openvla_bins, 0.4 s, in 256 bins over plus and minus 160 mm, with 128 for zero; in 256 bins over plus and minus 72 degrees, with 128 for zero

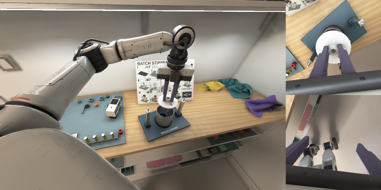R 393 168 149, 0 77 64, 53 55 -65, 128. L 123 17 464, 1 76 65, 99 10 -13, 25. Base. Head 33 40. Camera 1354, 0 -77 -64

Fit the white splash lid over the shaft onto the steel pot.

128 128 128 128 128 128 255 128 132 132 128 128 128 1 128 128 128 128 128
